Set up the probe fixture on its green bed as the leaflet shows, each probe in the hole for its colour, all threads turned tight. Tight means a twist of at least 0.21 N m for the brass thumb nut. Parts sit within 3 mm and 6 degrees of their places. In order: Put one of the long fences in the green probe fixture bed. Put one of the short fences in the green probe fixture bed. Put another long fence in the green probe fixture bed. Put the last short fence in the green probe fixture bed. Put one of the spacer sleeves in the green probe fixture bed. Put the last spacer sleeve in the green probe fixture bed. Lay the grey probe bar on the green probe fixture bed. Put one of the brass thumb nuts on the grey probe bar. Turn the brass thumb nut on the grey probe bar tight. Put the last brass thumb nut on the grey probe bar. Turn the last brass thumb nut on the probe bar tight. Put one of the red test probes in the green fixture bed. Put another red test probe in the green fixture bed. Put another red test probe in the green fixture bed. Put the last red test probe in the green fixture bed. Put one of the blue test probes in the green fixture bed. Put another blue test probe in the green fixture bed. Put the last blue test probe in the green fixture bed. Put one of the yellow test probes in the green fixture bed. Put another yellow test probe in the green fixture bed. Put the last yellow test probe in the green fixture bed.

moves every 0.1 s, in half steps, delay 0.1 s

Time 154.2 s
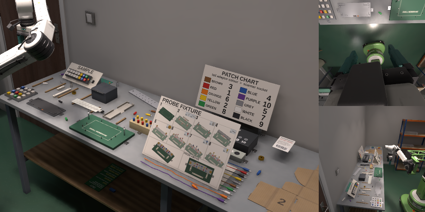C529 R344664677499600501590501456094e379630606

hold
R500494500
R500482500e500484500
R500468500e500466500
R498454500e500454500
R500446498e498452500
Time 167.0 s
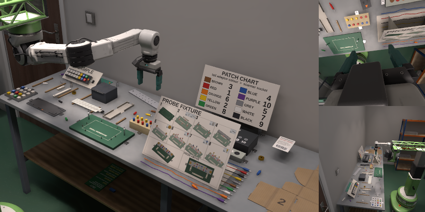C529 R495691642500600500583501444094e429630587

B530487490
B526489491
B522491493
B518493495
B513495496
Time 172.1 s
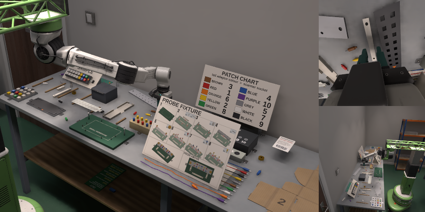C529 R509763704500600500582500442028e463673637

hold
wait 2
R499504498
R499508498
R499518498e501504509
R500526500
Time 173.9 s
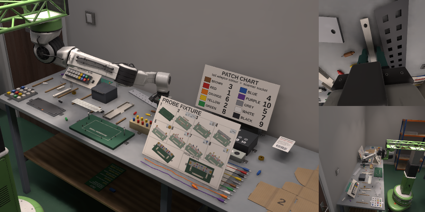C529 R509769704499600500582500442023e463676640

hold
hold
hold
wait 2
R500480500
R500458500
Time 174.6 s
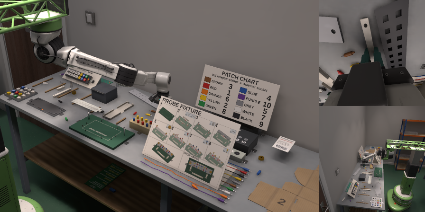C529 R508769704499600500582500442015e463676639

R502432499
R500420500e508450480
R499416498500500500500e508444480
R500420500
R500438500
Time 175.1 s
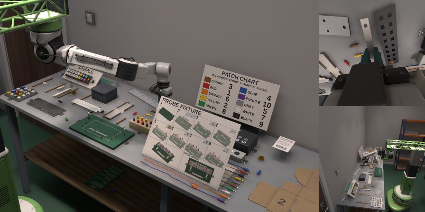C529 R509750704500600500582500442015e465664634

R498460501
R499480498
hold
hold
hold
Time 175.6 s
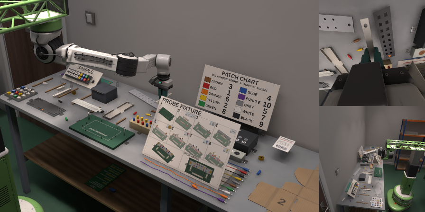C529 R509743704500600500582500442015e465661633

B498502500
B492506500
B483513500
B475520500
B468525501
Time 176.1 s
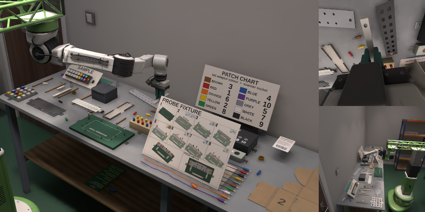C529 R500743701500600500582500442015e457661631

B462529501
B458533501
B456535500
B456535500
B457533501
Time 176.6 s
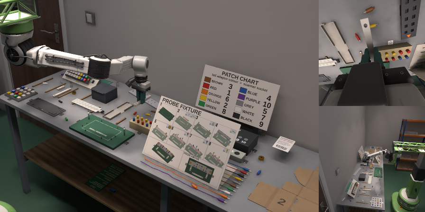C529 R473743694500600500582500442015e429661623

B460531501
B465527501
B472522500
B480515500
B489509500
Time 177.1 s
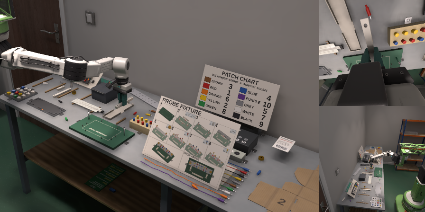C529 R451743688500600500582500443015e408661617

hold
hold
hold
R500498500
hold
hold
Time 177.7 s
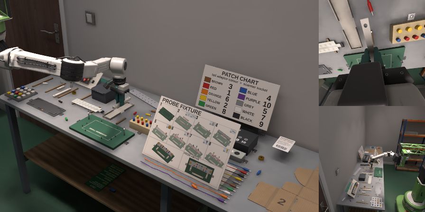C529 R450743688500600500582500443015e407661617

hold
R494498495500514500500
R487498489500532500500
R481500484500550500500
R477500482500560500500e494504475
R475500479500566500500e492500469
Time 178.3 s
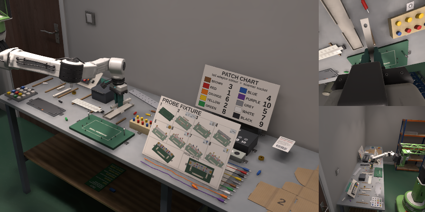C529 R448743685500600500564500423015e406662612

R475498479500568500500e492504471
R475500479500568500500e489504468
R474498481501568502500e490508473
R475500479501570502500e490510473
R475498479500570500500e489508471
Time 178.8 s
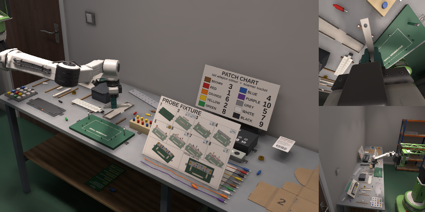C529 R441743680499600500507500400015e403663604

R474500477500568500500e488506469
R475504479500568500500
R479528481498562501500
R481556484498552501500
R489568491500532500500
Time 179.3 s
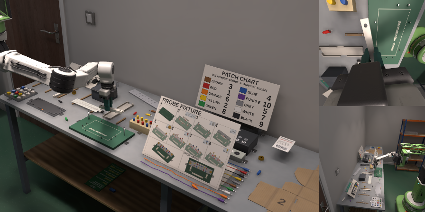C529 R435747674499600500450499414015e400670598

R495566496
R499552498e496526508
R498534501
R500514500
hold
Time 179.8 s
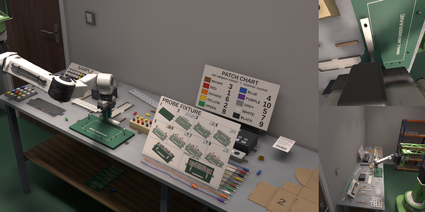C529 R434760674499600500442500419015e398676599

R500500500
hold
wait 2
R500508500500502500500
R499518498
R497522500
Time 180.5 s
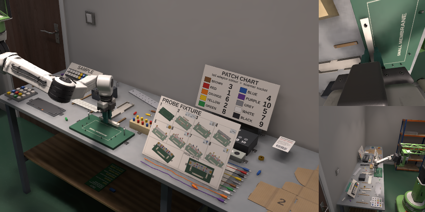C529 R433763673499600500441499419015e398678600

R500518500
hold
R500504500
hold
hold
R500500500500500500513
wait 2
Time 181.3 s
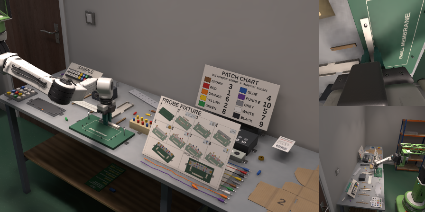C529 R434765673499600500441500419015e398680600

hold
hold
hold
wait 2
R500470500500500500503
R498440501e507464490
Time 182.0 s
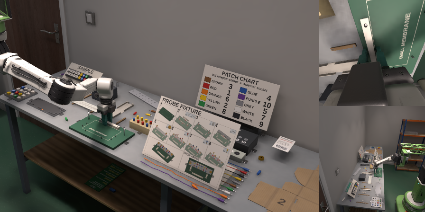C529 R433765674499600500441499419028e398679600

R493410507500498500500e511446487
R482400520500492500500e514442495
R461424548500480500500e517458517
R437460577500468500500e521482544
R424486594500462500500e525496566
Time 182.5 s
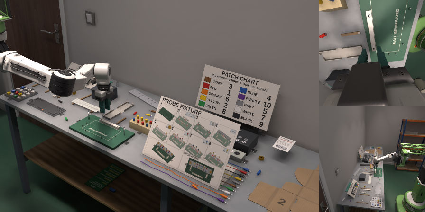C529 R428745681500600500450500414031e402668602

R421494596500460500500e524502574
R421498596500460500500e521504581
R421500596500460500500e517506586
R421502596501460502500e514506591
R423500595501460502500e509508595
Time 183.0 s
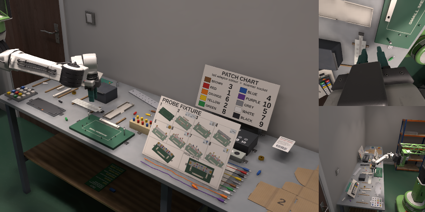C529 R407744706500600500484500401031e407668624

R423500595500460500500e505502603
R421498596500460500500
R421498596500460500500
R423498595501460502500e485502607
R423500595501460502500e480496606
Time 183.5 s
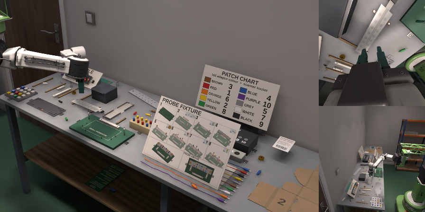C529 R386744731500600499521499402031e406669652

R423500595502462499500
R421498596502462499500
R421498596500460500500e455498606
R423498595500460500500e449494603
R423498595502460499500e440496602
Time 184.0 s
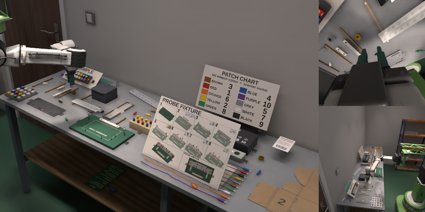C529 R365744757500600499554499416031e395669681

R421500596503460500500e432498598
R423504595501462502500e426500590
R433528582500466500500e422512580
R448554565502472499500e428528561
R470570537502484499500e447538536
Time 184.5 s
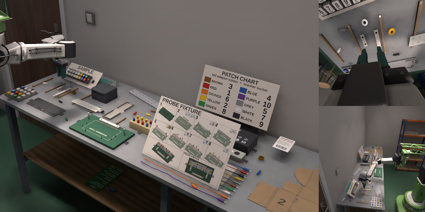C529 R346748780500600499579500439031e375671704

R489570513e469538512
R501558502e484532499
R503538500e492522499
R502520499e496510498
hold
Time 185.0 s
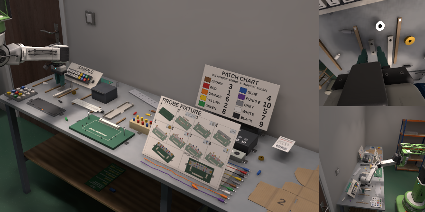C529 R344762783500600500582500443031e370678706

hold
hold
hold
R499502496
R499508496
R499518496
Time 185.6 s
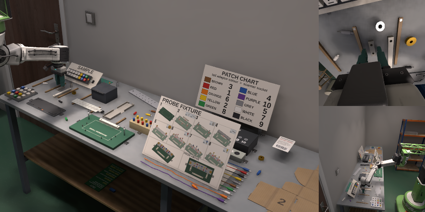C529 R343763783500600500582500443031e370679705

R500526497
R500526500
R500520500
R500510500
R500504500
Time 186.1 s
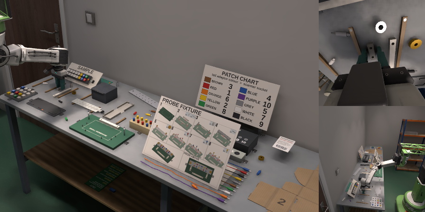C529 R344769782500600500582500443031e368682705

hold
hold
R500498500500500500476
hold
hold
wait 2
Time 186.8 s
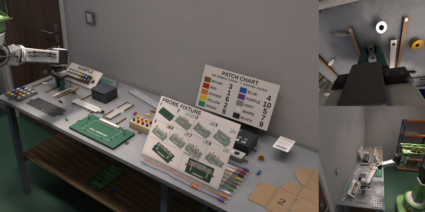C529 R344769783500600500582500443016e368682705

hold
hold
hold
R500470500
R500438500e524462495
R500406497e533448494
